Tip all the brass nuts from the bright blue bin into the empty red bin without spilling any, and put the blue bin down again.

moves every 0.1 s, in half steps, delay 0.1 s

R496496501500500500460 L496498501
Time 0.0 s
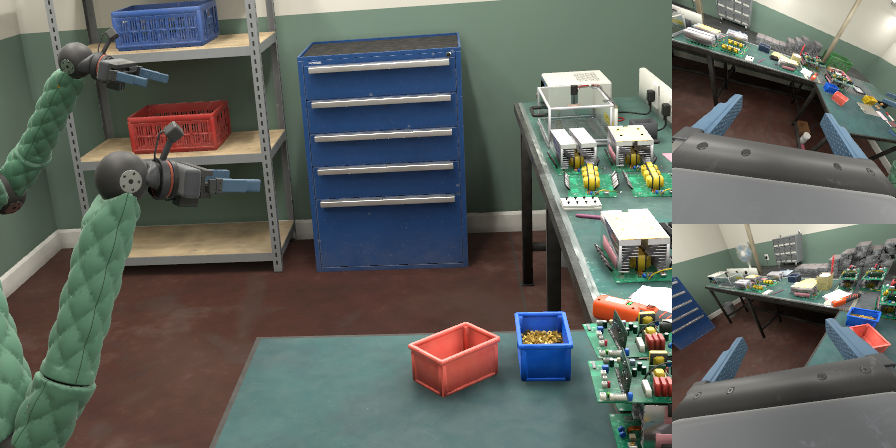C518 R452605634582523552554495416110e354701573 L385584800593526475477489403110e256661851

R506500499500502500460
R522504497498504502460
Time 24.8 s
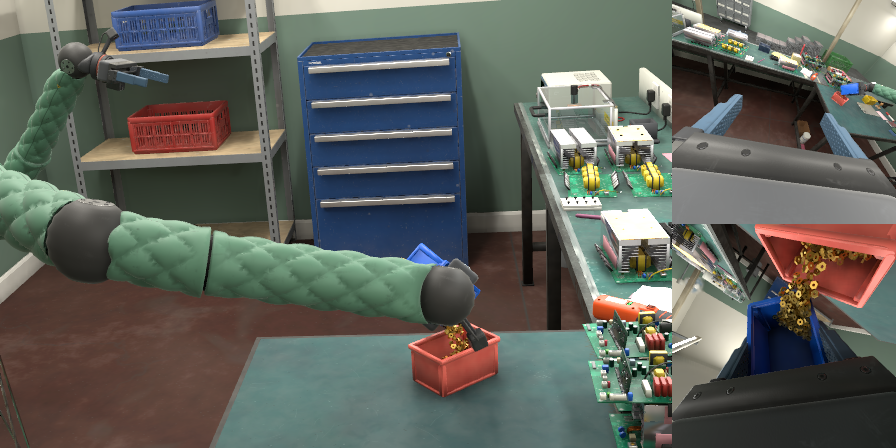C518 R534650599508537592429568479082e407596544 L385584800593527475477489403110e255661851

R503498491518500511500
R505498491518500511500
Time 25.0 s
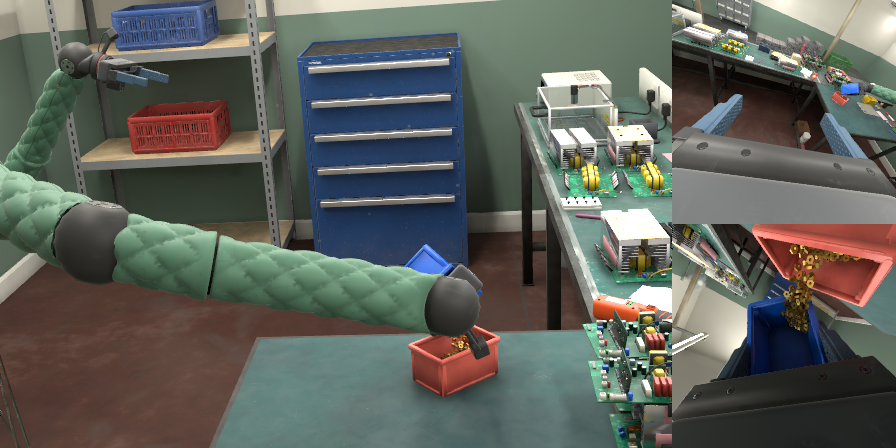C518 R535651598507531595427566484082e409597546 L385584800593527475477489403110e255661852

R505498491518500511500
R505500491518500513500e537524543
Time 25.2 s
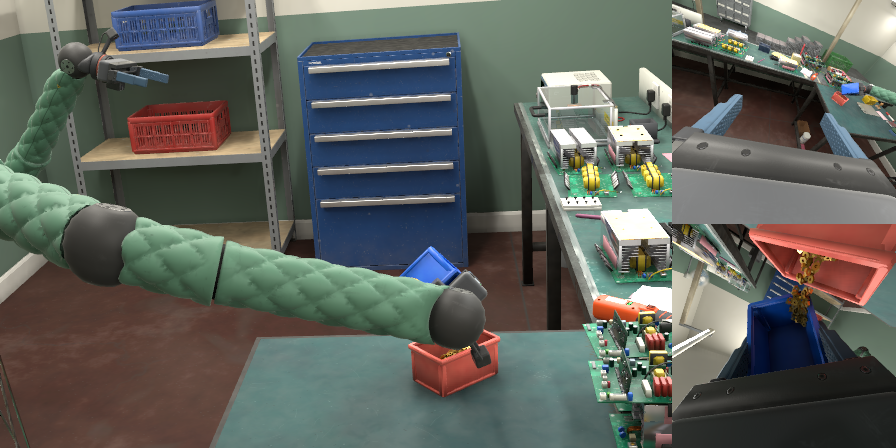C518 R536651597506525597424563488082e411599548 L385584800593527475477489403110e255661852

R504498489518500513500
R505502493516500512500
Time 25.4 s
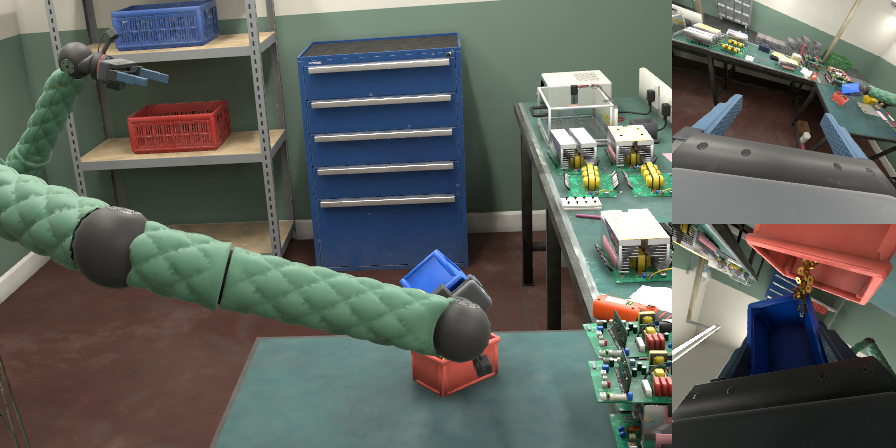C518 R536651596505518598420560492082e413601551 L385584800593527475477489403110e255661851

R501504494513500508500
R499500496509500505500
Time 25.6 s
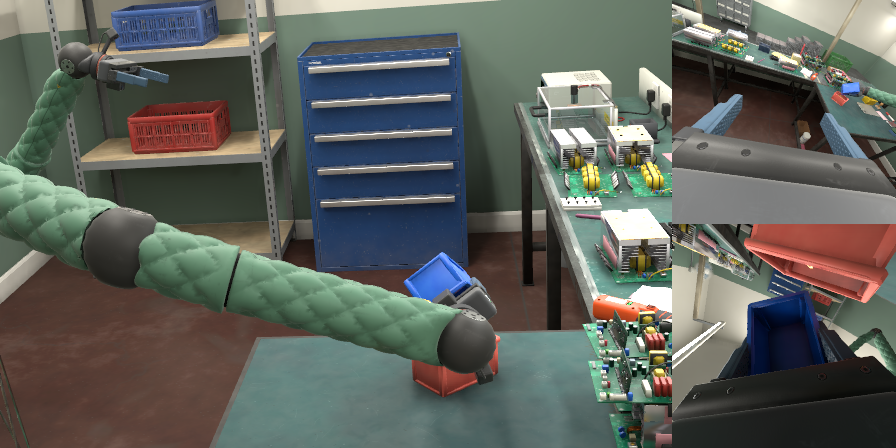C518 R537652595504513599418557496081e416603554 L385584800593527475477489403110e255661851

R497496496505500503500
hold
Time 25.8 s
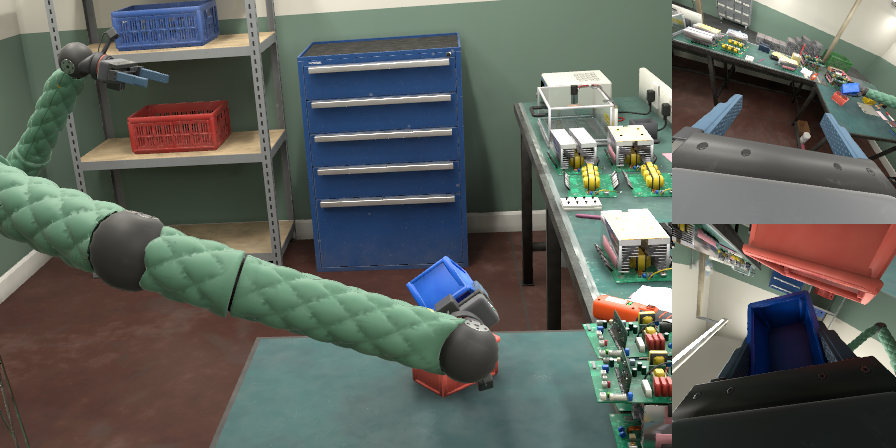C518 R538653594504509600417555498081e417605555 L385584800593527475477489403110e255661851

hold
hold
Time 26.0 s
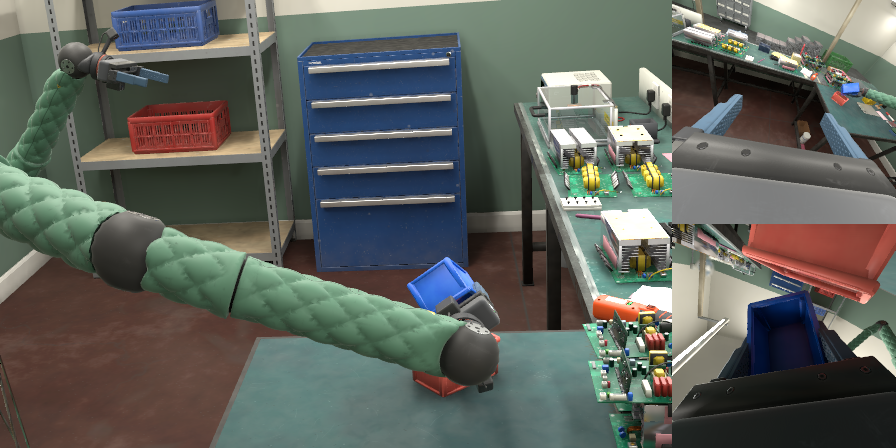C518 R538653594503508600416554498081e417605556 L385584800593527475477489403110e255661851

hold
R496488503497500496500
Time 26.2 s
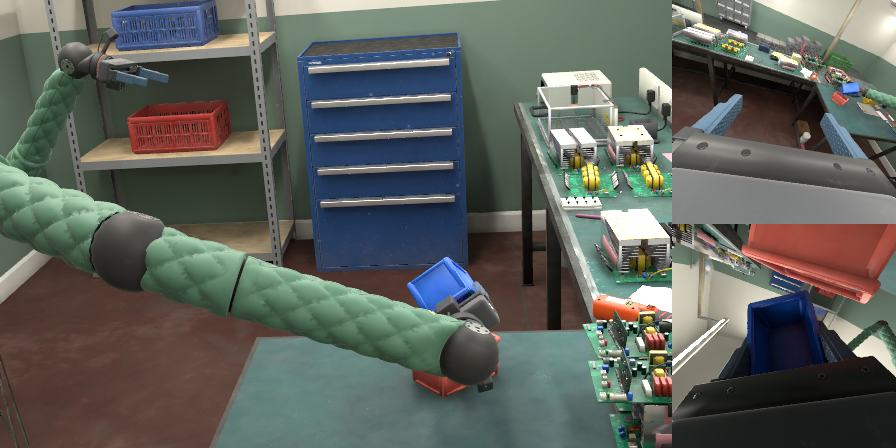C518 R538653594503508600416554498081e417605556 L385584800593527475477489403110e255661851

R496480501491502493500
R498466500484504490500
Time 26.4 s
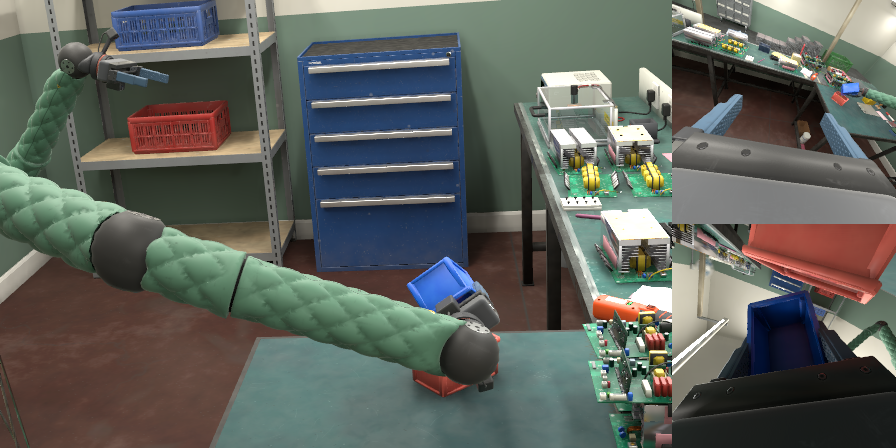C518 R538652594503509600417555498081e417605555 L385584800593527475477489403110e255661851

R502456500477508485500
R507454503473510484500
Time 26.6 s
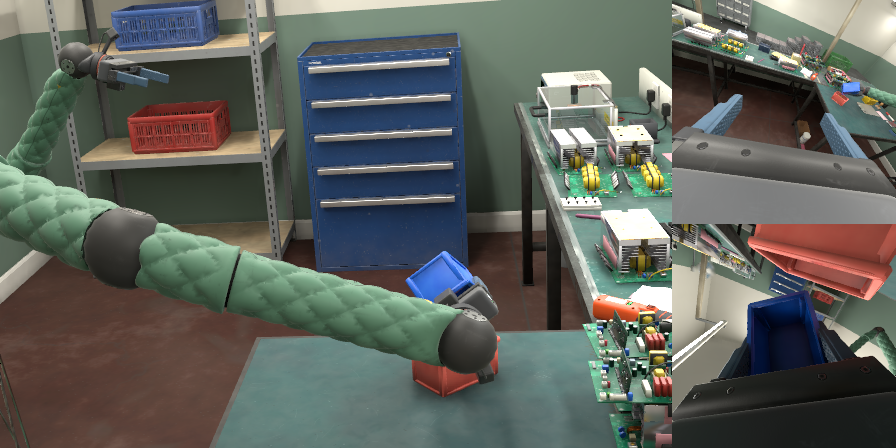C518 R538649594505514599419558496081e414602552 L385584800593527475477489403110e255661851

R510458502471514484500
R515472506471516484500
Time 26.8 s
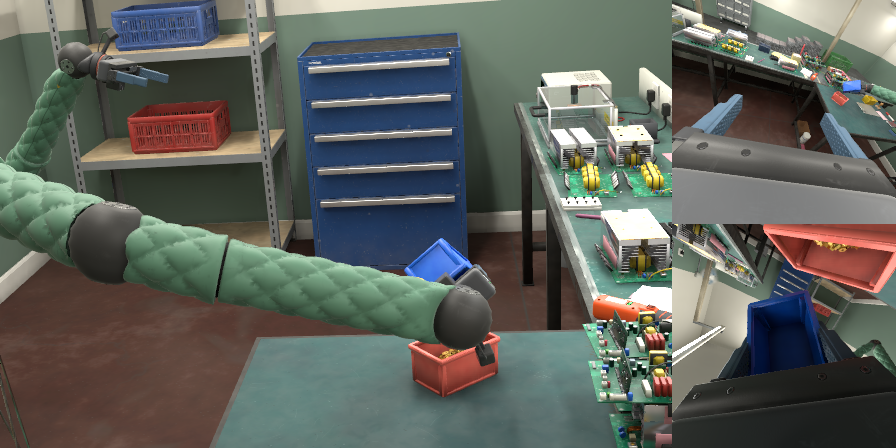C518 R539645595510523597422562493081e411598548 L385584800593526475477489403110e255661851

R519484507469516485500
R522492511469516485500
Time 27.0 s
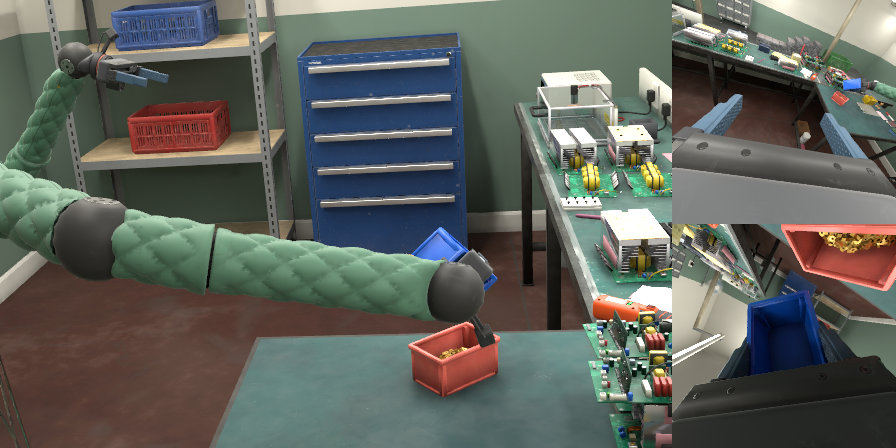C518 R541642595517533593425566490081e407595544 L385584800593526475477489403110e255661851

R522498509470516486500
R522500509470516488500
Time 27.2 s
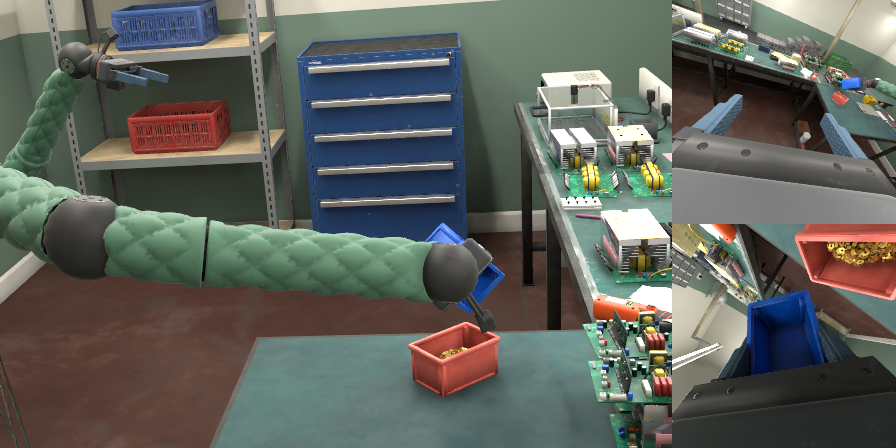C518 R543642596524542587429569487081e405594542 L385584800593527475477489403110e255661851

R522500509470516486500
R522500509468516489500
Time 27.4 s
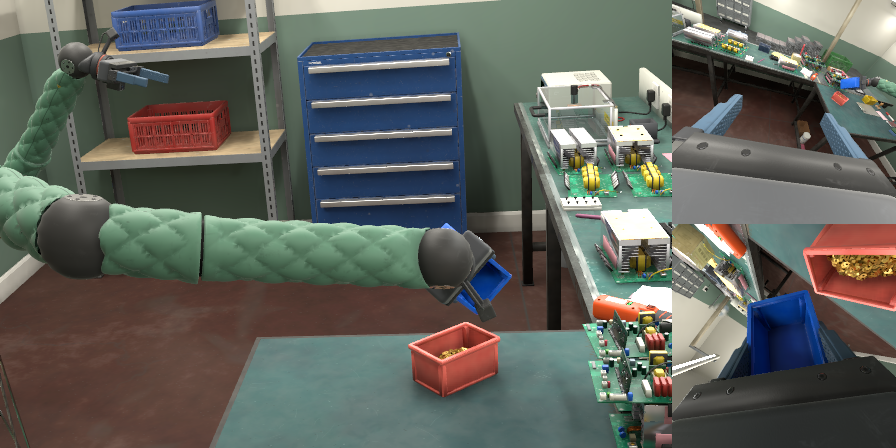C518 R546643597531550581431570483081e404593541 L385584800593527475477489403110e255661851

R521500507468516491500
R522498509468516491500
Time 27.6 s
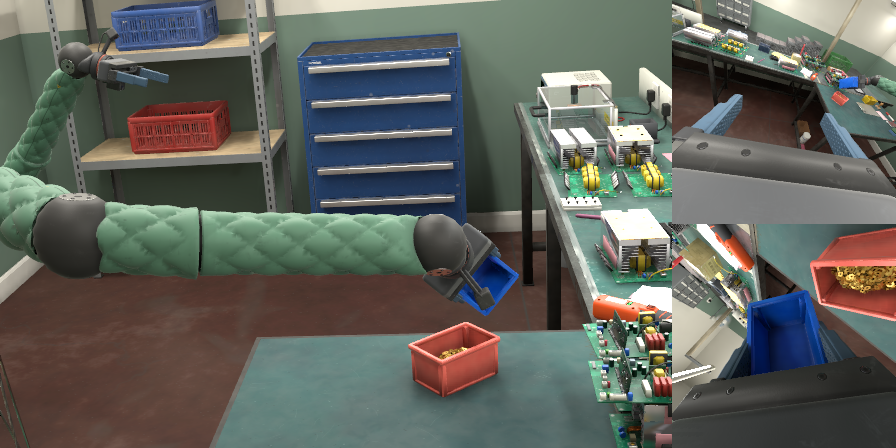C518 R549643598538557573433571479081e403592540 L385584800593527475477489403110e255661851

R521498507468516491500
R521498507467516493500
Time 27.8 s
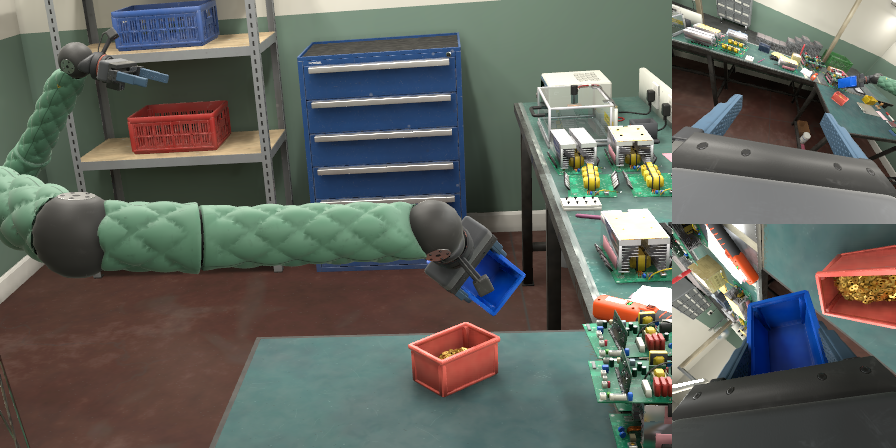C518 R551644599544564563434570474081e403592540 L385584800593527475477489403110e255661851

R521498507467514493500
R521498507467516493500
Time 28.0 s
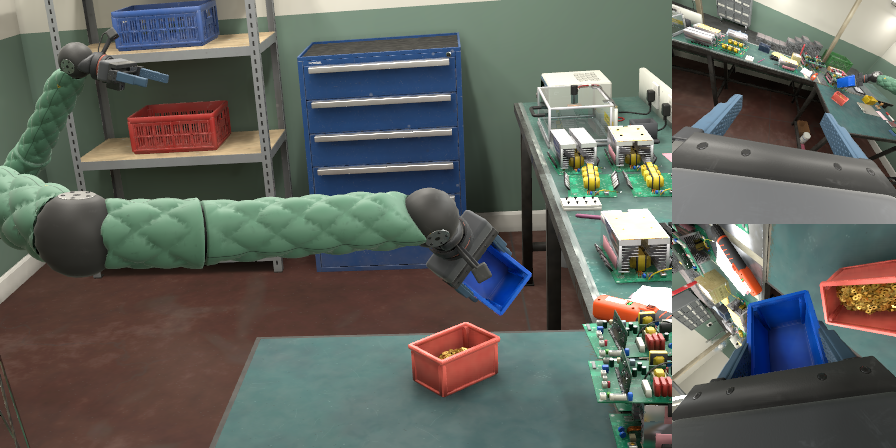C518 R554644600549570552434569470081e404592541 L385584800593527475477489403110e255661851

R519498505467516495500
R519498505467516497500
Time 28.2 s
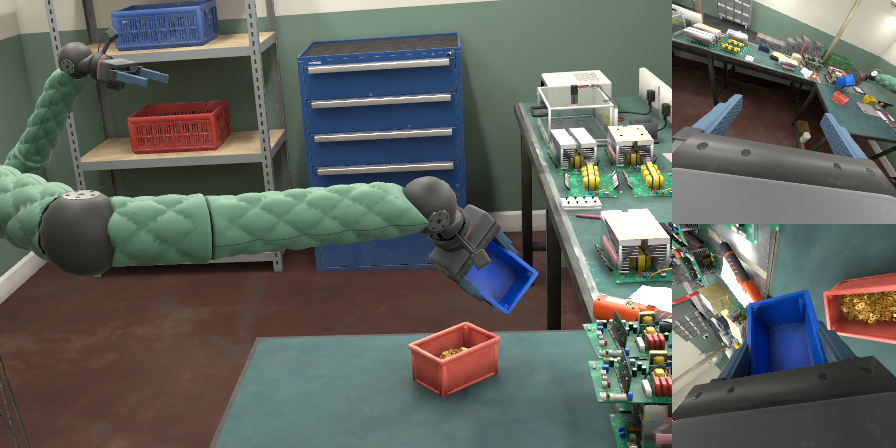C518 R557644600553574540434567465081e405592542 L385584800593527475477489403110e255661851

R519496505465516497500
R519496505465516499500
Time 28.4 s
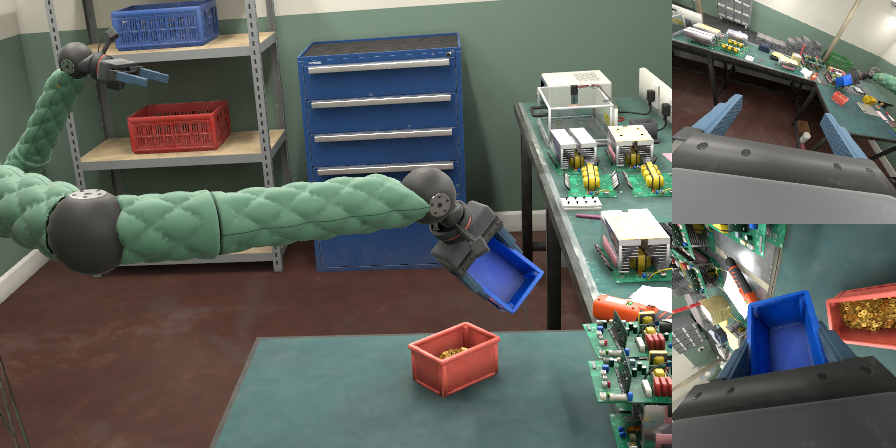C518 R559645601556578528433563461081e408593545 L385584800593527475477489403110e255661851

R519496505465516499500
R519496505466516501500
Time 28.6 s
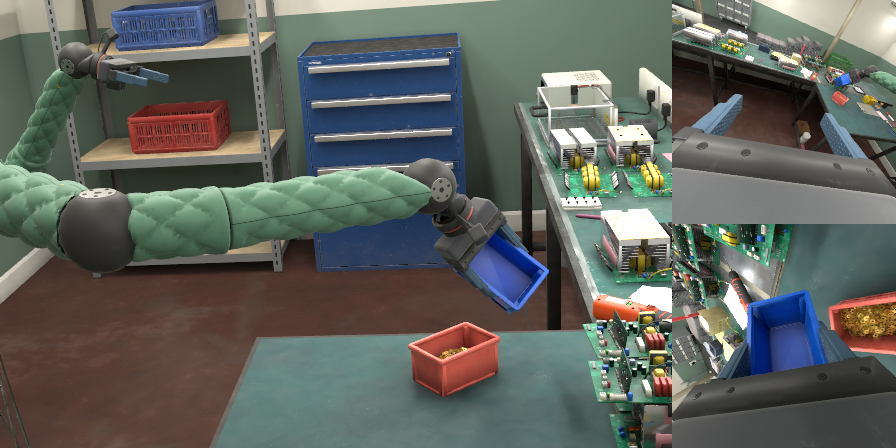C518 R561645601558580515431558457081e411594547 L385584800593527475477489403110e255660851

R517496505466516501500
R517496505466516503500e549502557
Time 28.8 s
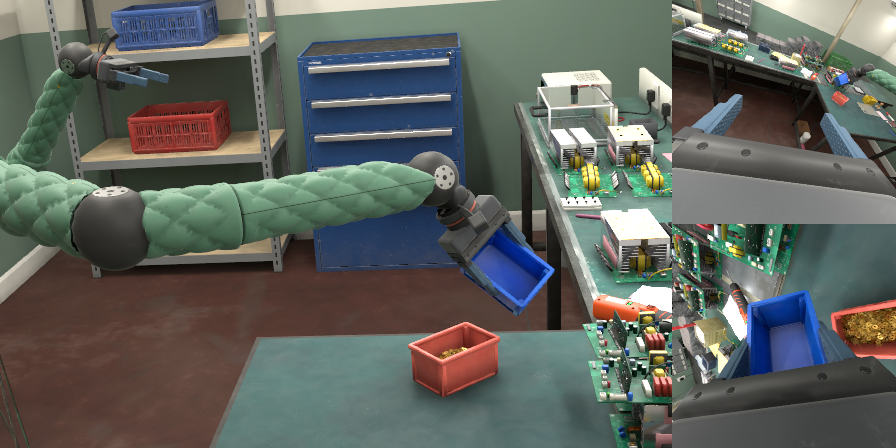C518 R564645602559581502428553454081e414594552 L385584800593527475477489403110e255660851

R517494505466518503500
R515492506466518503500
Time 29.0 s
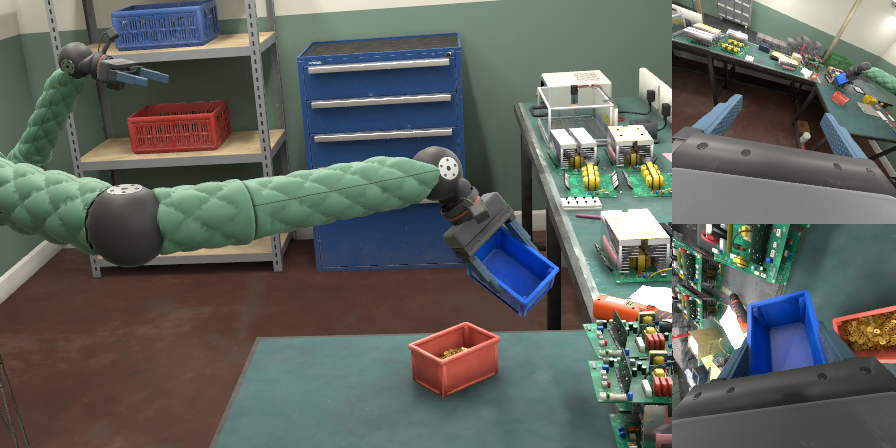C518 R566645602558581489425546452081e418595556 L385584800593527475477489403110e256660851

R513496504464516506500
R515496506465516507500
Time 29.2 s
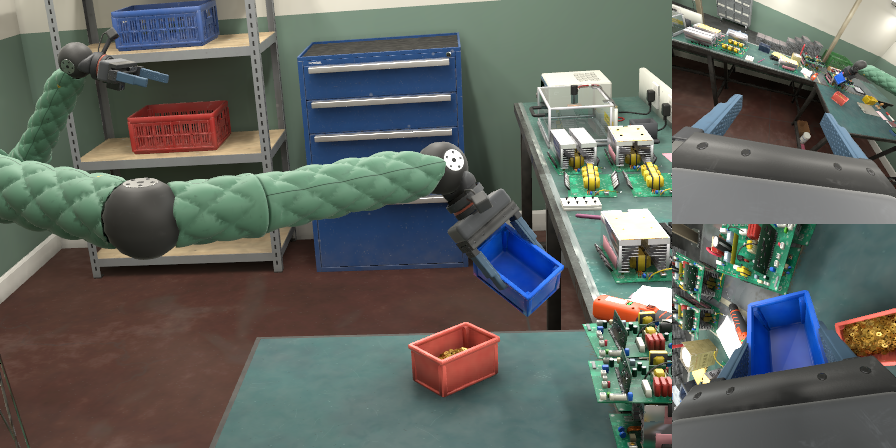C518 R568644603556579475422540452081e422595562 L385584800593527475477489403110e256660851

R515498506467516509500
R513508506467516509500
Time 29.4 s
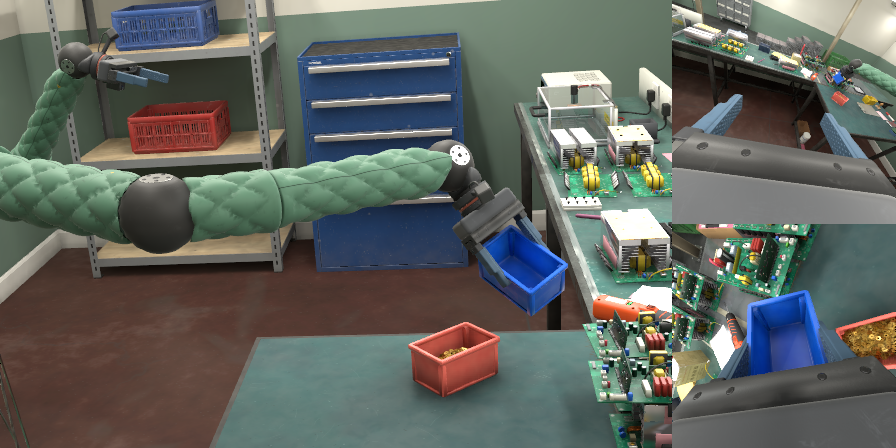C518 R570644603552576462418532452081e427595568 L385584800593527475477489403110e256660851

R511520504467516509500
R509536505467516511500
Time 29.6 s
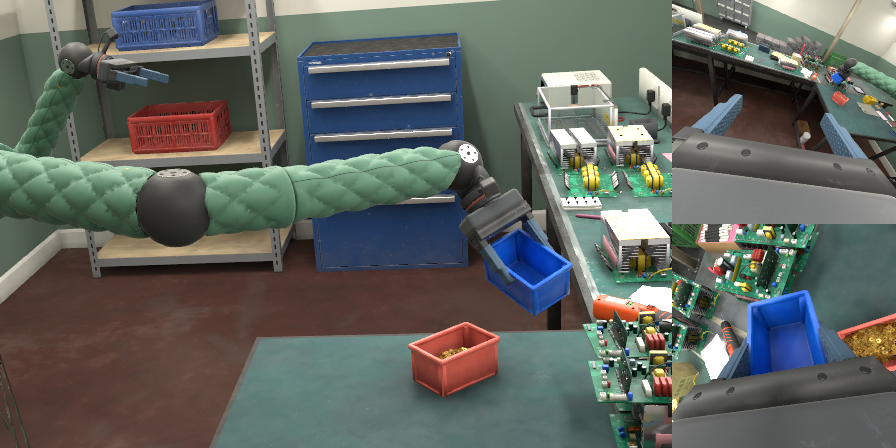C518 R572645604547573450415524454081e432596576 L385584800593527475477489403110e256660851

R507548505467516511500
R505560503471516511500
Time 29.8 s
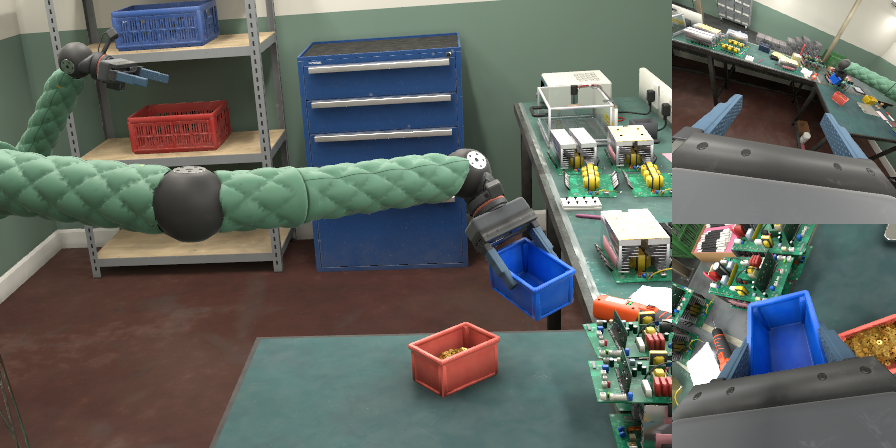C518 R574649605542568440411516456081e436597584 L385584800593527475477489403110e256660852

R501564504475514510500
R498564502483512509500
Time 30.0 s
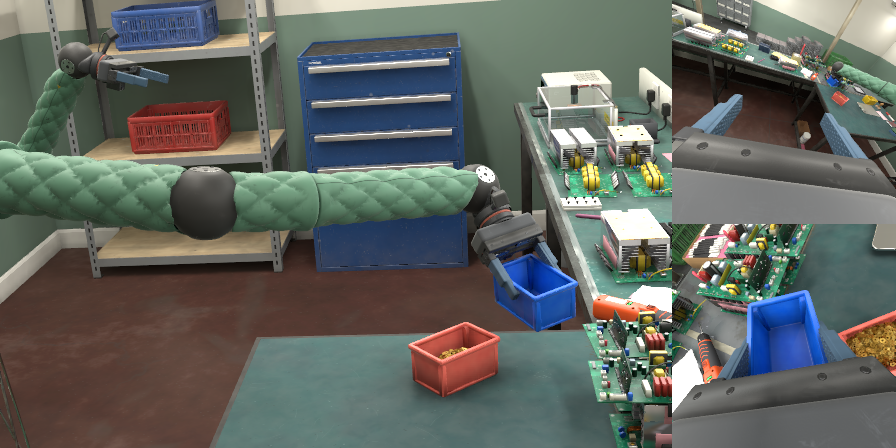C518 R575656605536562430409508460081e439600593 L385584800593527475477489403110e256660852

R496558501489510506500
R494548499
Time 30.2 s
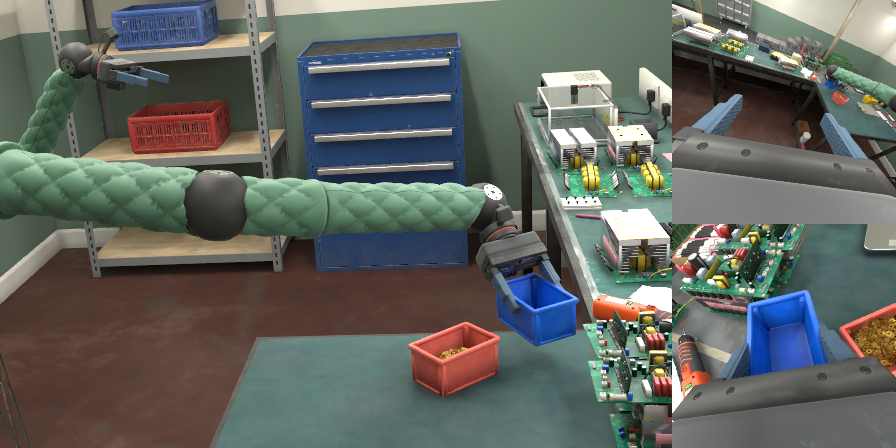C518 R575663606530558424407502464081e442604602 L385584800593527475477489403110e256660852

R496540501
R496532499
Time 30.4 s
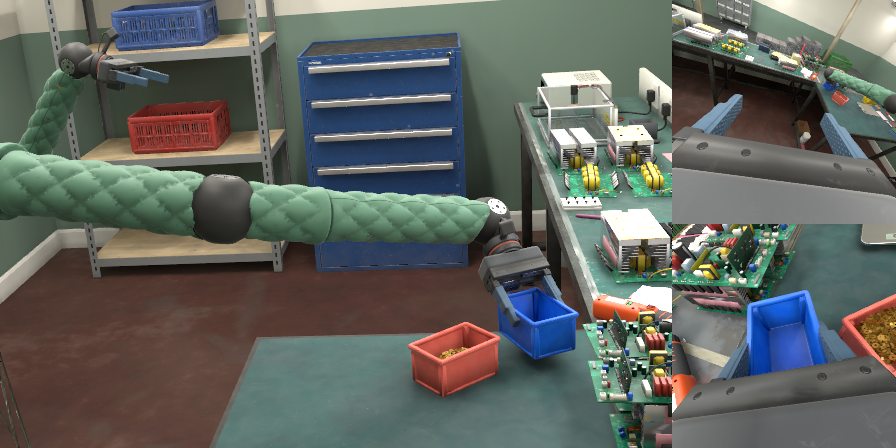C518 R575669605528556422406500467081e443607606 L385584800593527475477489403110e256660852

R496524503
R496514501
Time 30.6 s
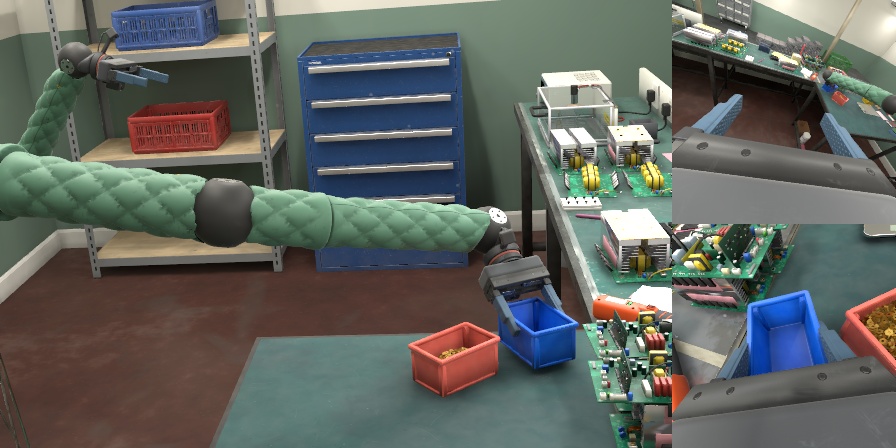C518 R575673605528556422406500466081e443609607 L385584800593527475477489403110e256660852

R496506501
hold
